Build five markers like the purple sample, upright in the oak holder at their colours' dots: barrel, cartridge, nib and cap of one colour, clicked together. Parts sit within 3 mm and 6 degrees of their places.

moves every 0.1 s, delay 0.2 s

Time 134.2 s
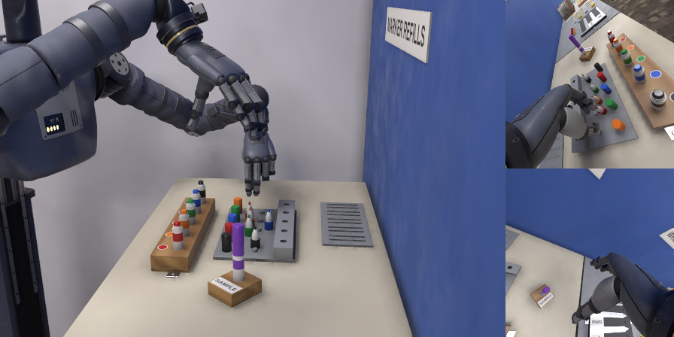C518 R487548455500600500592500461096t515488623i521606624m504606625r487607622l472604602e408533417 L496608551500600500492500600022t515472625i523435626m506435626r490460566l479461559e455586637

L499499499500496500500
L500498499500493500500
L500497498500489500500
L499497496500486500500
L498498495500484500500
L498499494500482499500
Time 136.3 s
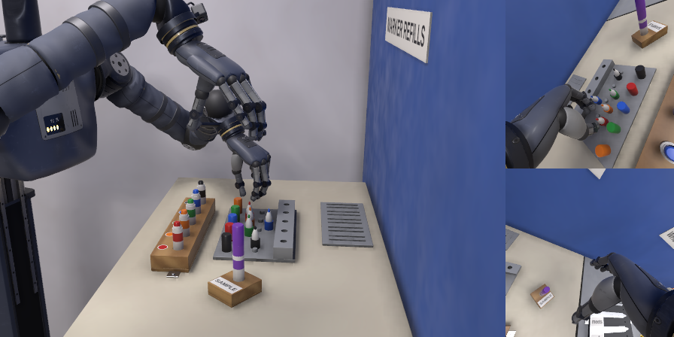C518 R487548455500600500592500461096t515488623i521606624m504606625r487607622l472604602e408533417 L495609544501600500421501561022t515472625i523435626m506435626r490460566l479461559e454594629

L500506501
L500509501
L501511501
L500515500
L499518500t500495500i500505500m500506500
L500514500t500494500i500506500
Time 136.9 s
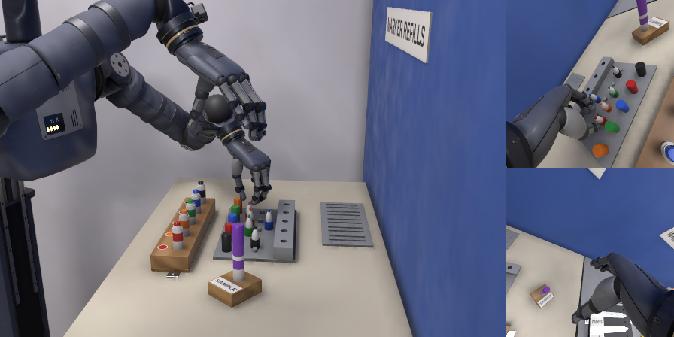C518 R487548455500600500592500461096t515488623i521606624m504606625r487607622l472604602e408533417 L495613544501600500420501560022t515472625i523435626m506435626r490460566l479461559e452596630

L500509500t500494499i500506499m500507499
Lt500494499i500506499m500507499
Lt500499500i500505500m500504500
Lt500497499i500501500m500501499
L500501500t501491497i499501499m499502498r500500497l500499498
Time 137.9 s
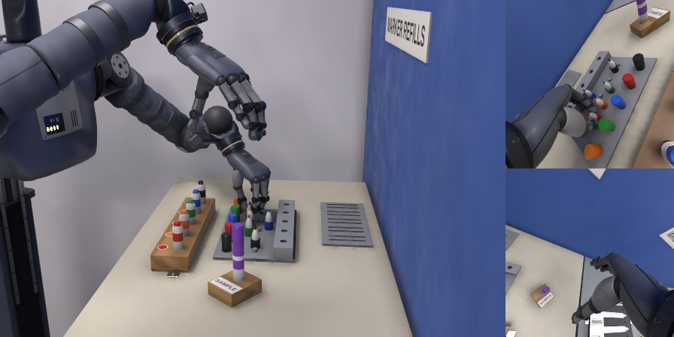C518 R486548455500600500592500461096t515488623i521606624m504606625r487607622l472604602e408533417 L495618544501600500420501560008t516465624i524442625m506443626r490460562l479460556e450597631

L496481494501504500500
L491475486500509500500r500499498l500499498
L484473476500513500500
L477474468500515501500
L473477462500516501500t499493498r499499499l500499499
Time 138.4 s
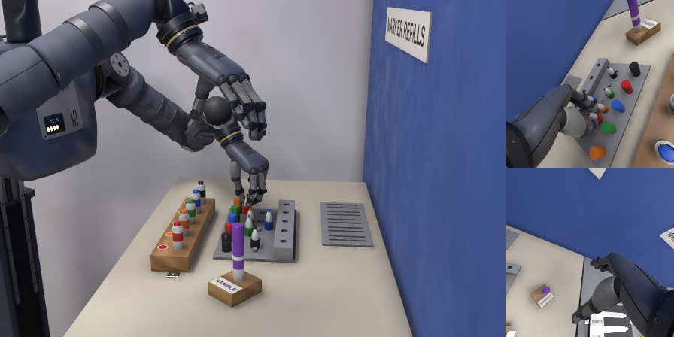C518 R487548455500600500592500461096t515488623i521606624m504606625r487607622l472604602e408533417 L492609540501600501426500567008t516465624i524442625m506443626r490459559l479460553e456595626

L472480460500517500500
L471483460500517500500
L471485459500517500500
L471488459500517500500
L471489459499516501500
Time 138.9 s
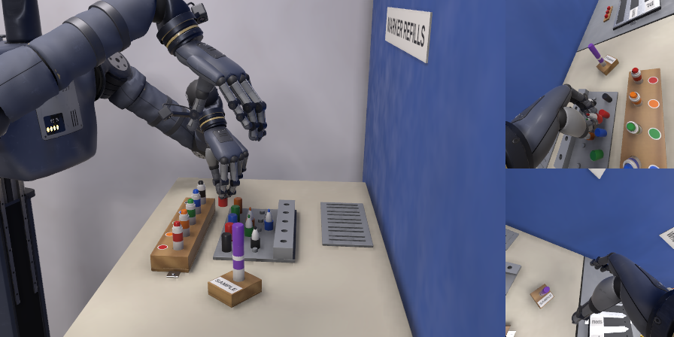C518 R487548455500600500592500461096t515488623i521606624m504606625r487607622l472604602e408533417 L477598520500600501450500586008t515465624i524442625m506443626r490458558l478458552e467595604

L473491462499515501500
L476494467500513500500
L480498473500511500500
L485501479499508500500
L491503487499504500500
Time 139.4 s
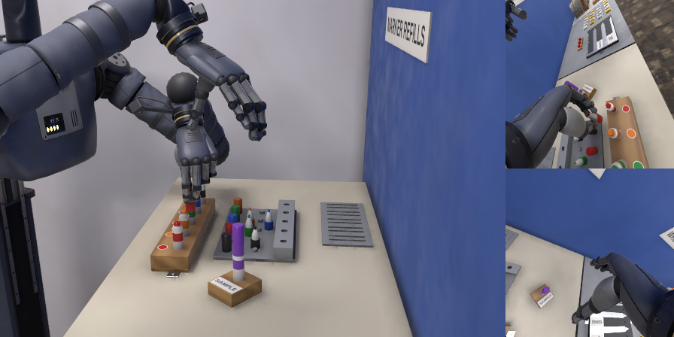C518 R487548455500600500592500461096t515488623i521606624m504606625r487607622l472604602e408533417 L463594500501600501476499597008t515465624i524442625m506443626r490458558l478458552e470594584

L495504494
L498503498
hold
hold
hold
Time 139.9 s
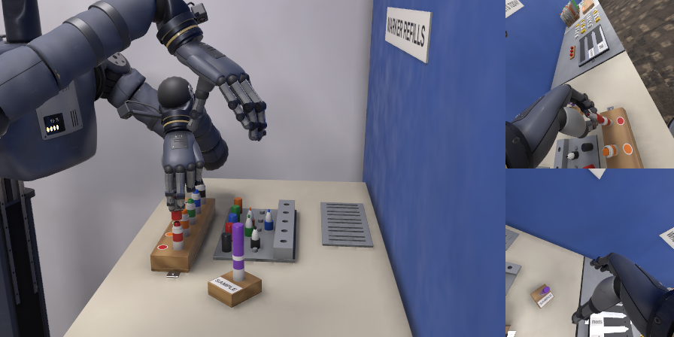C518 R487548455500600500592500461096t515488623i521606624m504606625r487607622l472604602e408533417 L459595494500600500481500598008t515465624i524442625m506443626r490458558l478458552e469594581

L499502501497500500500
L499505502495500499500
L500508503
L500509502
L500508500
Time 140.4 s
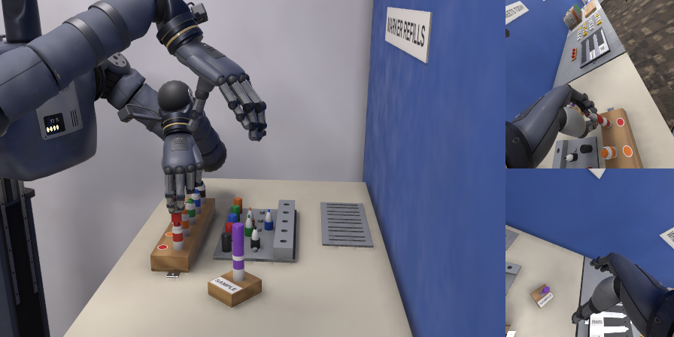C518 R487548455500600500592500461096t515488623i521606624m504606625r487607622l472604602e408533417 L459597495501600496481504598008t515465624i524442625m506443626r490458558l478458552e468597584

L500508499
L500510500
L500511501
L500515501
L500519501
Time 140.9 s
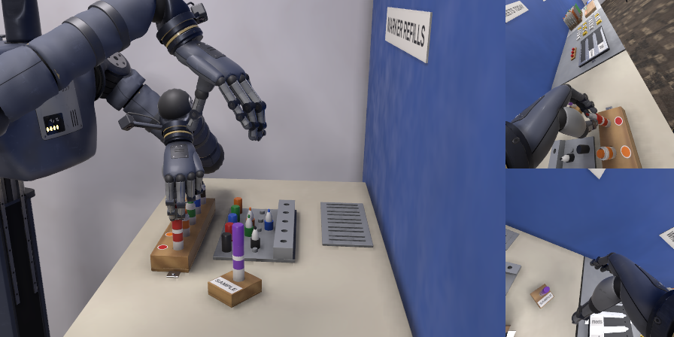C518 R486548455500600500592500461096t515488623i521606624m504606625r487607622l472604602e408533417 L459601495502600495481505598007t515465624i524443625m506443625r490458558l478458552e466598586

L500520501
L500522501
L501523501
L501522502
L501517502
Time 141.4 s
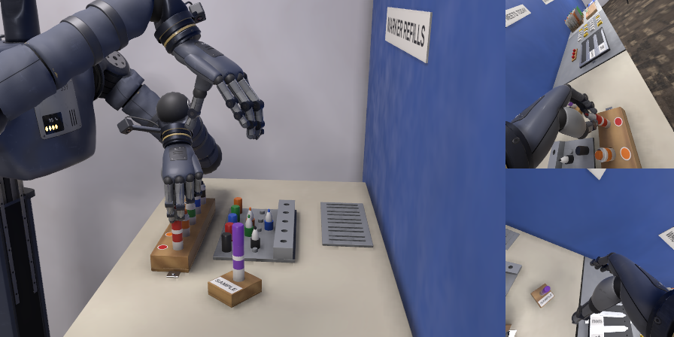C518 R486548456500600500592500461096t515488623i521606624m504606625r487607622l472604602e408533417 L459602494503600493481507598007t515467624i524444625m506444622r490458558l478458552e466599587

L501511502
L501506501
L500501501t501493499m500502501
L500499501t500498500i500501500m500501500
L500499501t500501500i500499500m500499499
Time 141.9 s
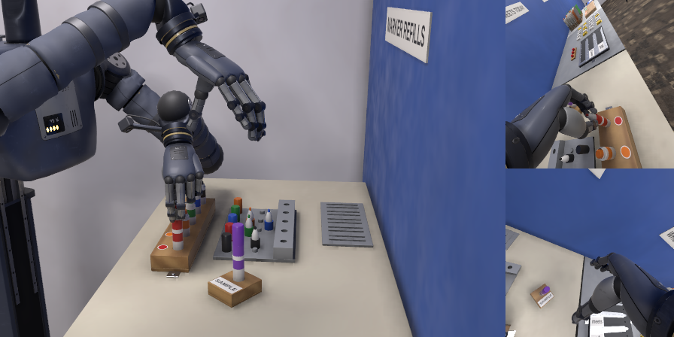C518 R486548455500600500592500461096t515488623i521606624m504606625r487607622l472604602e408534417 L459601495502600495481505598008t515467624i524444625m506444624r490458558l478458552e466599586

L500499500t500502500i500498500m500498499
Lt500503499i500497499m500497499
Lt500503500i500496500m500497500
Lt500502500i500494501m500497501r500501502l500501501
Lm500496501r500502503
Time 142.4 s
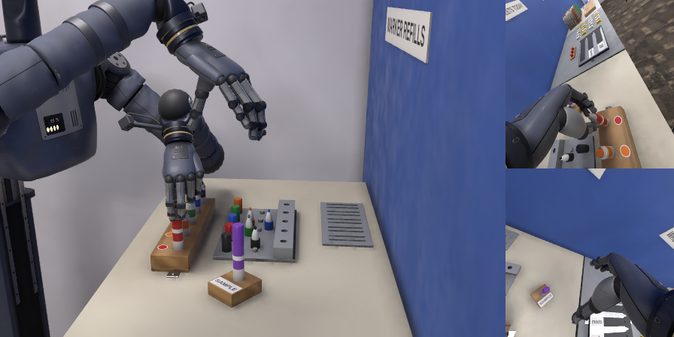C518 R487548455500600500592500461096t515488623i521606624m504606625r487607622l472604602e408533417 L459601495501600496481504598014t515470624i524440625m506440623r490458558l478458552e467598586

Lt500501500i500497500m500496501r501503504l501502503
L500499500m500497501l501503503
L500495500i500499500m500498501r500500502l501501505
L500490500r500500502l500500504
L499483500
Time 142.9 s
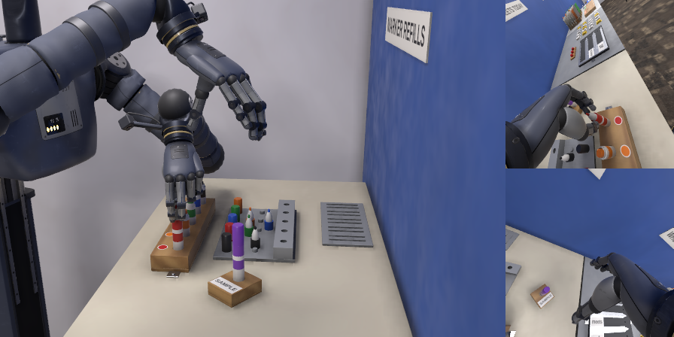C518 R487548455500600500592500461096t515488623i521606624m504606625r487607622l472604602e408533417 L459600495501600496481504598021t515471624i524436625m506436625r491461562l479462556e467598585

L500478501r500500502
L503481504500499500500l500500501e505493493
L507488508500497500500
L514496517501495500500r500499501
L522501525501493500500
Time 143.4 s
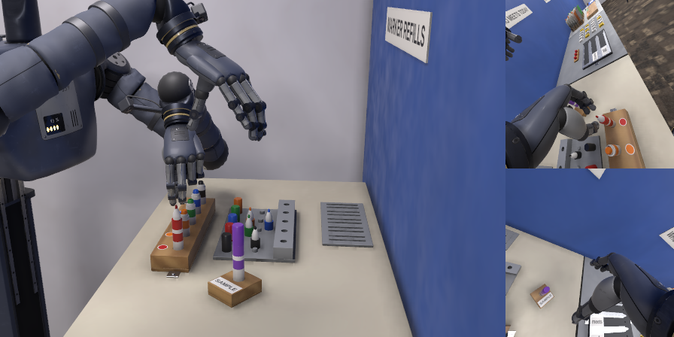C518 R486548455500600500592500461096t515488623i521606624m504606625r487607622l472604602e408533417 L461591496501600496479504598021t515472624i524435626m506435625r490461565l478461559e470594582

L528507532501491501500
L531511536501490501500
L532513537501490501500
L532514537501490500500
L532516536501489500500
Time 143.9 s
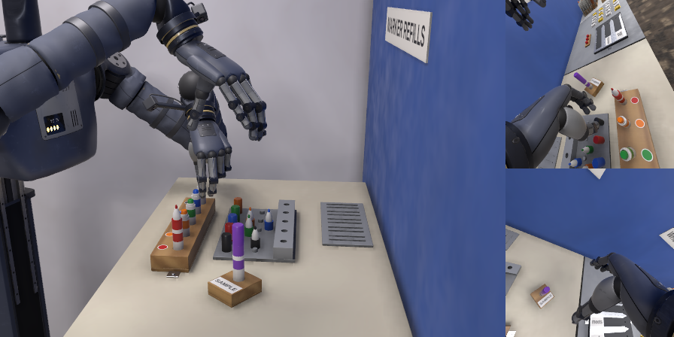C518 R487548455500600500592500461096t515488623i521606624m504606625r487607622l472604602e408533417 L475595513501600498463503593021t515472624i524435626m506435625r490460566l478461559e468595601

L531518535501489500500
L528517531501491500500
L523516527501492500500
L518515521501493500500
L514514515501495500500
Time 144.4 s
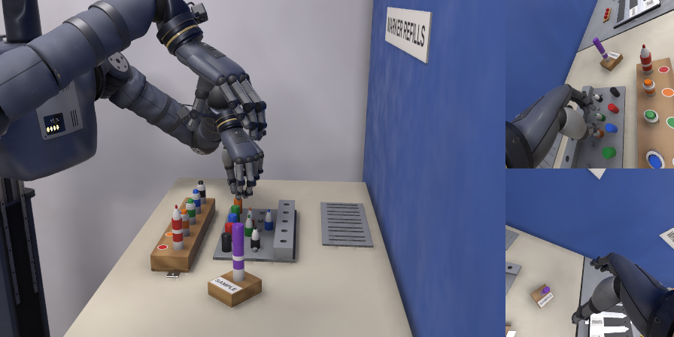C518 R487548455500600500592500461096t515488623i521606624m504606625r487607622l472604602e408533417 L491603531500600499447501585021t515472624i524435626m506435625r490460566l478461559e461594620

L508510509
L504507504
L501504501
hold
hold
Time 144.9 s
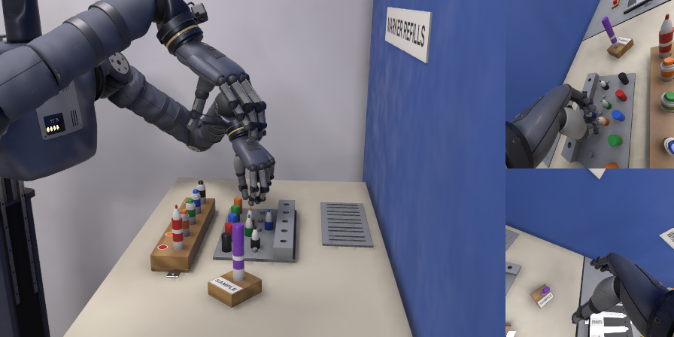C518 R487548455500600500592500461096t515488623i521606624m504606625r487607622l472604602e408533417 L495608536500600500443500582021t515472624i524435626m506435625r490460566l478461559e458594624

hold
L500503500
L500507500500499500500
L499513500
L499517499
L500518499
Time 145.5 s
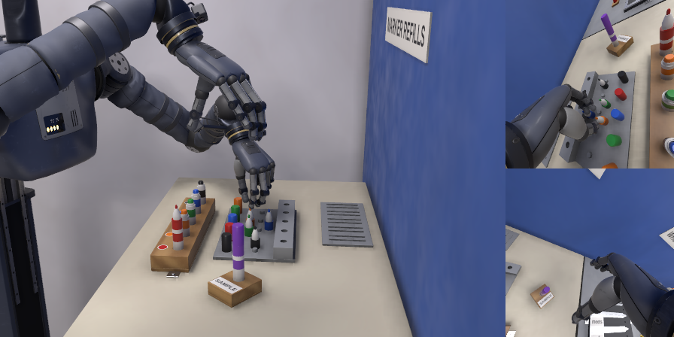C518 R487548455500600500592500461096t515488623i521606624m504606625r487607622l472604602e408533417 L495612536500600500443500582021t515472624i524435626m506435625r490460566l478461559e457595625

L500514500t500496500i500505500m500503500
L500510500t500495500m500504500
L500506500i500506500m500504500
Lt500496500i500506500m500504500
Lt500496500i500506500m500504500
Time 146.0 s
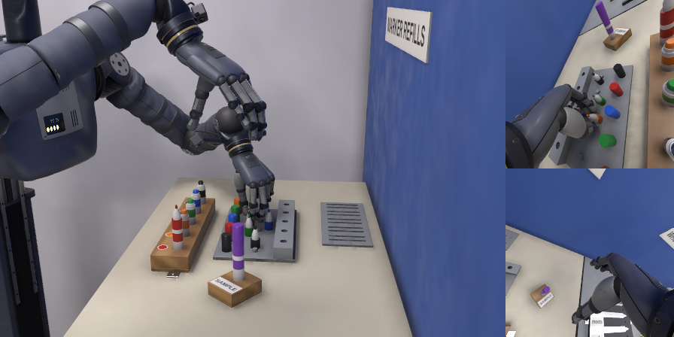C518 R487548455500600500592500461096t515488623i521606624m504606625r487607622l472604602e408533417 L495618535500600500443500582013t515467624i524440626m506439625r490460566l478461559e454597626

Lt500501500i500506500m500502500
Lt500498499i499502499
Lt501493498i499503499m500502499r500500499l500500499
Li499501499r500500497l501500497
Lt501494499
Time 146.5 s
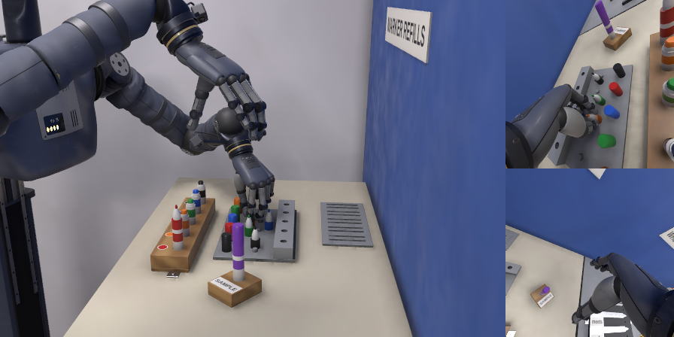C518 R487548455500600500592500461096t515488623i521606624m504606625r487607622l472604602e408533417 L495618535500600500443500582009t515467624i524445626m506441625r490460565l478461559e454597626

L500496500r500500497l501500497
L499490499l500499498
L496481497500503500500i499503499r499499498
L491474493500506500500l500499499
L482471486500509500500
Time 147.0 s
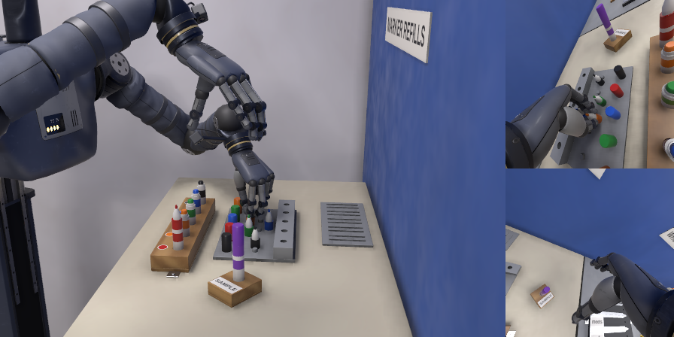C518 R487548455500600500592500461096t515488623i521606624m504606625r487607622l472604602e408533417 L495614535500600500444500583008t515465624i524444626m506440625r490460561l479460555e456596625

L473471480500511501500
L468474476500511501500
L465477474500512500500
L464481474500512500500
L465484474500511500500e511502465
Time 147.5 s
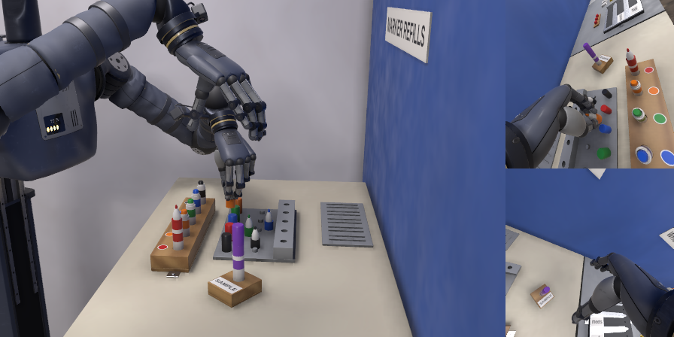C518 R487548455500600500592500461096t515488623i521606624m504606625r487607622l472604602e408533417 L480600524500600500461500592008t515465624i523444626m506441625r490459560l479460555e464594614

L468488476500510500500e508503466
L471491478500509501500
L476496483500507501500
L482500487500505500500
L489503492500503500500
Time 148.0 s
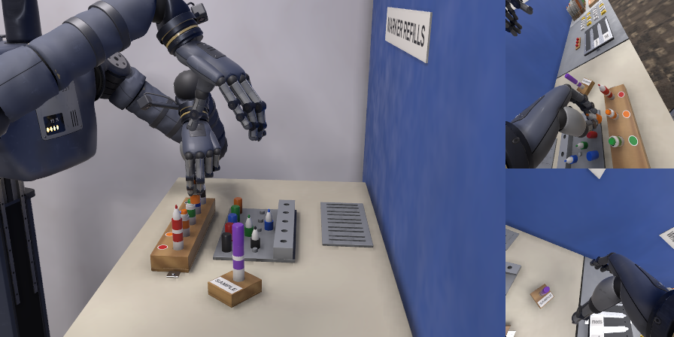C518 R487548455500600500592500461096t515488623i521606624m504606625r487607622l472604602e408533417 L464594512500600500478500598008t515465624i523444626m506441625r490459560l479460555e468595598

L494504496
hold
hold
L500500500
hold
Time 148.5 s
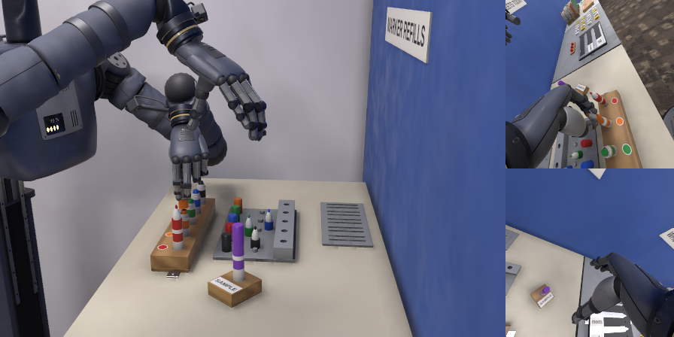C518 R487548455500600500592500461096t515488623i521606624m504606625r487607622l472604602e408533417 L461595510500600500481500598008t515465624i523444626m506441625r490459560l479460555e468596595

L500501500
L500503501498500499500
L499505503497500498500
L499507502
L500509501
L500509500
L500508500
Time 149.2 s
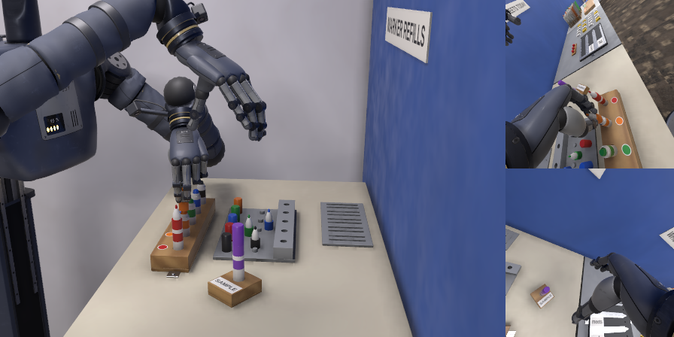C518 R486548455500600500592500461096t515488623i521606624m504606625r487607622l472604602e408533417 L460598510502600497481503598008t515465624i523444626m506441625r490459560l479460555e466598599

L500509500
L500511500
L500515501i500503499r500499499l500500499
L500517501t500494498m500502500r500499498
L500520502t501492498i500503499l500499498
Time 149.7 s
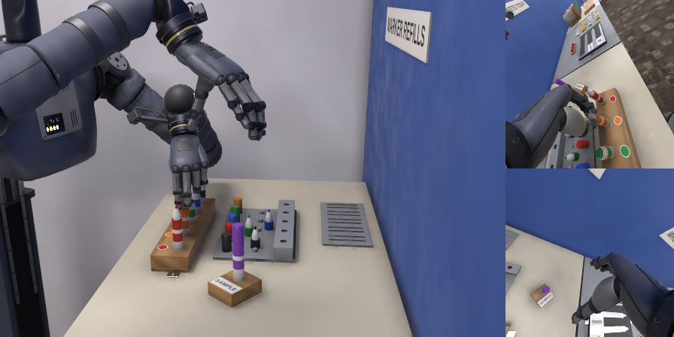C518 R486548455500600500592500461096t515488623i521606624m504606625r487607622l472604602e408533417 L460601510502600496481504598008t515466625i523445626m506441624r490459560l479460555e464600601

L501522502t501492498r500499498
L501523502
L501522502
L501517502
L501511502503500502500
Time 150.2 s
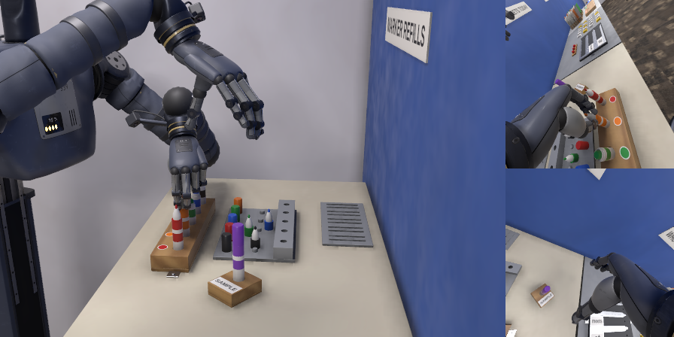C518 R486548455500600500592500461096t515488623i521606624m504606625r487607622l472604602e408534417 L460602510504600495481506598008t515466624i524446625m506441622r490458558l478459553e463600601

L501506501
L501501501t500494498
L500499501t500498500i500501500m500501500
L500499501t500501500i500499500m500499499
L500499501t500502500i500498500m500498499
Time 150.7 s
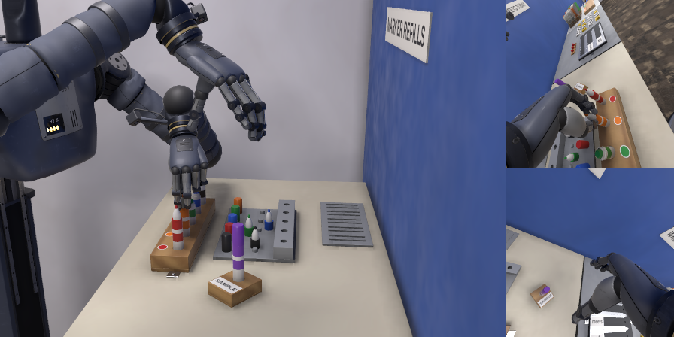C518 R487548455500600500592500461096t515488623i521606624m504606625r487607622l472604602e408534417 L460601510503600497481504598008t515466624i524445625m506441624r490458558l478459553e464599600

Lt500503500i500497500m500496500
Lt500504500i500496500m500496500
Li500492500r500500502l500500502
Lm500498501r500502503l500501504
Lm500499502r500503504
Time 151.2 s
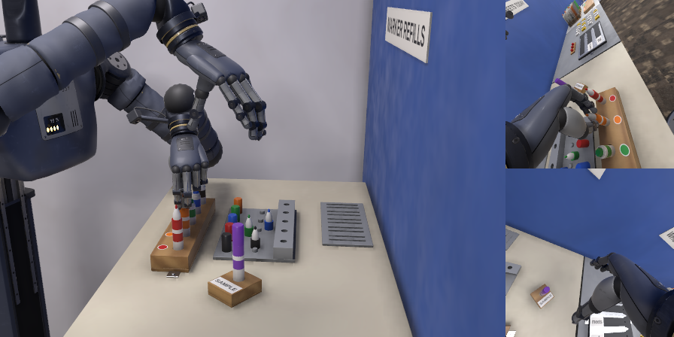C518 R487548455500600500592500461096t515488623i521606624m504606625r487607622l472604602e408533417 L460601510502600497481503598016t515471625i524441625m506437623r490458558l478459553e465599600

L500499500r500502504
L500494500m500499501l500500502
L499489500r500500502
L499482500r500500502
L501477500l501500501
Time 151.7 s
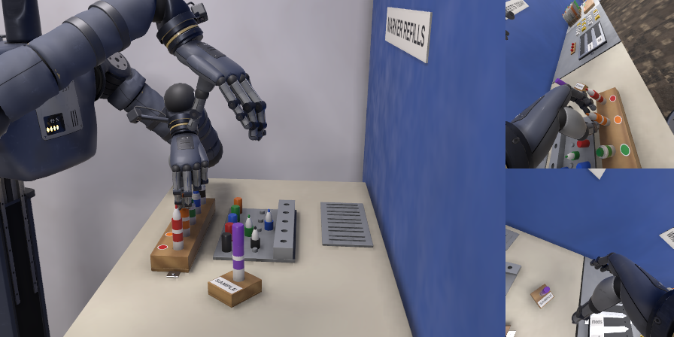C518 R487548455500600500592500461096t515488623i521606624m504606625r487607622l472604602e408533417 L461599510502600497481503598021t515472625i524435625m506435625r490461563l478460557e466598599

L506481502r500499502l501501502
L514490506500501500500
L526501511501502501500
L536510515
L542517518501502501500
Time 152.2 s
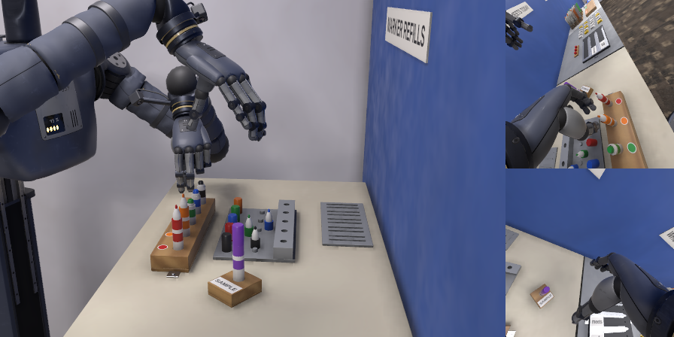C518 R486548455500600500592500461096t515488623i521606624m504606625r487607622l472604602e408533417 L465591512502600497482503598022t515472625i524435625m506435625r490460566l479461560e469593599

L544521519
L541523517501502500500
L536522515501502500500
L528520512
L521518508500501500500
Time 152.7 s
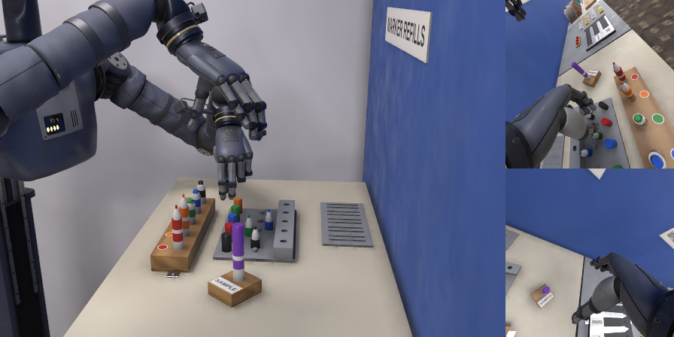C518 R487548455500600500592500461096t515488623i521606624m504606625r487607622l472604602e408533417 L487601521500600500485500599022t515472625i524435625m506435625r490460566l479461560e466593612

L512514505
L505509502
L501504501
L500502500
hold
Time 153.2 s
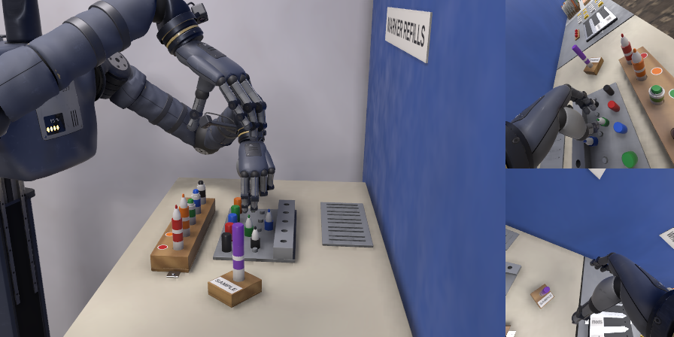C518 R487548455500600500592500461096t515488623i521606624m504606625r487607622l472604602e408533417 L495608524500600500487500599022t515472625i524435625m506435625r490460566l479461560e465593614

hold
L500503500
L500507500501500500500
L500513500
L500517500
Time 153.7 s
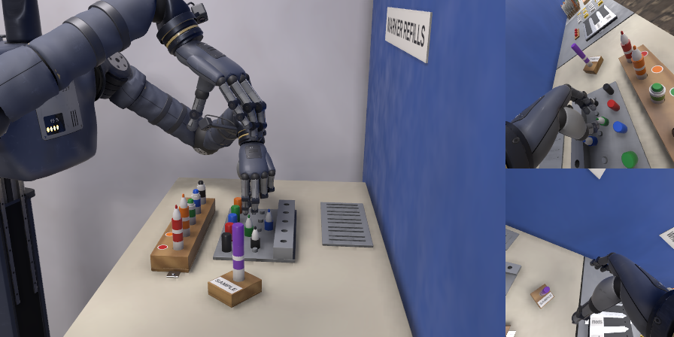C518 R487548455500600500592500461096t515488623i521606624m504606625r487607622l472604602e408533417 L495610525500600500486500599022t515472625i524435625m506435625r490460566l479461560e464594614

L499517500
L499514500t500495500i500505500m500504500
L500510500t500494500m500505500
L500506500t500494500i499506500m500505500
Lt500495500i499506500m500505500
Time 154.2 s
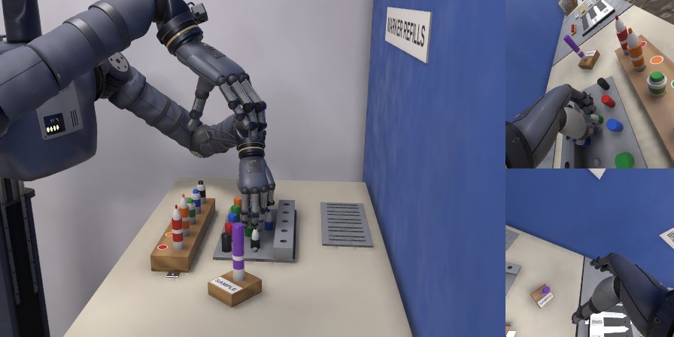C518 R487548455500600500592500461096t515488623i521606624m504606625r487607622l472604602e408533417 L495618524500600501487499599014t515468625i524439626m506438625r490460566l479461560e462596615

Lt500495500i500506500m500505500
Lt500498499i500501499m500501499
Lt501493497i499502498m500503498r500500499l500500499
Lt501491497i499503499r500500497l500500497
Lm500504498l501500497
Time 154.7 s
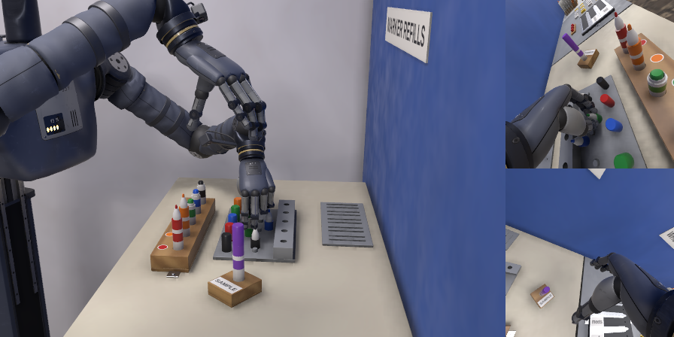C518 R487548455500600500592500461096t515488623i521606624m504606625r487607622l472604602e408533417 L495618524500600501487499599009t515466625i524443625m506440626r490460566l479461560e461597615

Li499504499r500500497
L500496500t501493498m500505498r500500497l501499498
L499490500l500500498e501500497
L495483500t501495499i500503499m500502499r500500497l500500498
L488479500r500499498l500499498
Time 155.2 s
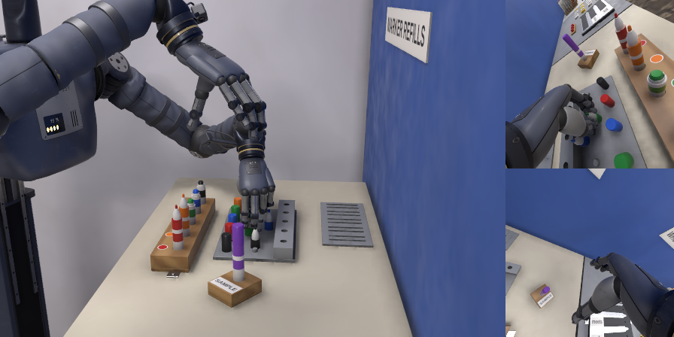C518 R487548455500600500592500461096t515488623i521606624m504606625r487607622l472604602e408533417 L495617525500600500486500599008t515465624i524443626m506441625r490460561l479460555e462596615

L478474500500501500500
L468471501i499503499
L462471501500501500500
L460473501t501494498m500503499r500499499
L462478501500501501500t501493498i499504499
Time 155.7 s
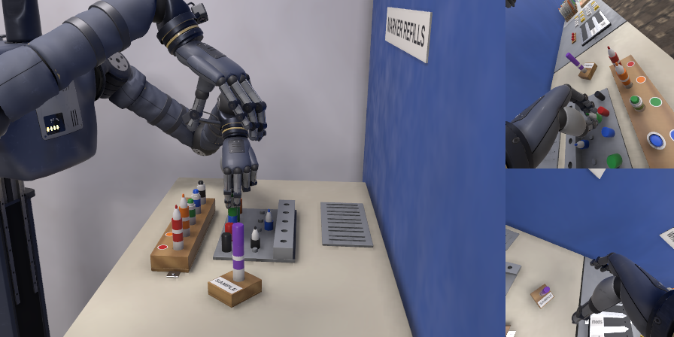C518 R487548455500600500592500461096t515488623i521606624m504606625r487607622l472604602e408533417 L481603525500600500488500599008t515465625i524443626m506440625r490459559l479459554e464594615

L466483501500502501500l500500499
L471489500i499504498r499499499
L477494500
L485499500
L493502500
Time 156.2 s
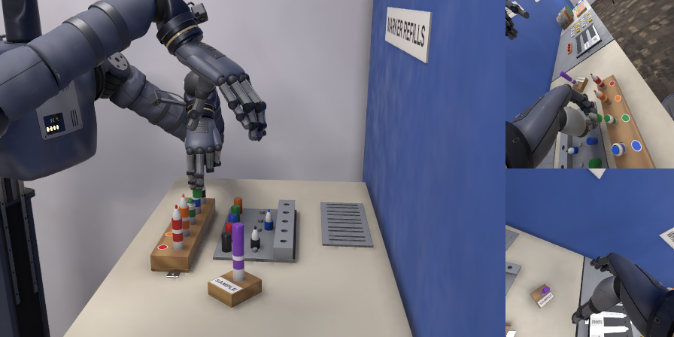C518 R487548455500600500592500461096t515488623i521606624m504606625r487607622l472604602e408533417 L464595525500600500489500599008t515465624i524443625m507441625r490458558l478459553e465593613

L497503500
hold
hold
hold
L501503502499500498500
L501506504497500496500
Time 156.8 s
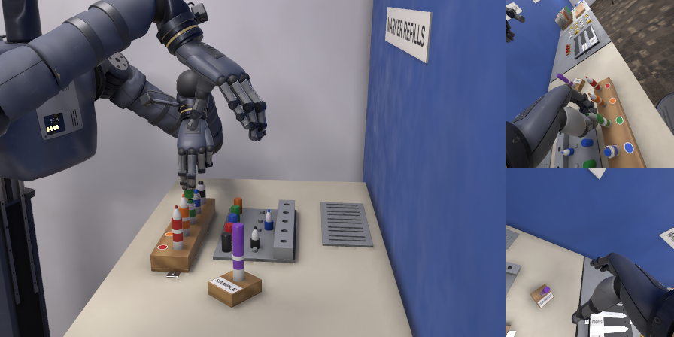C518 R487548455500600500592500461096t515488623i521606624m504606625r487607622l472604602e408533417 L462595525500600500490500599008t515465624i524443625m507441625r490458558l478459553e465594613

L500508504498500496500
L499508502
L500508500
L500508499
L500509500
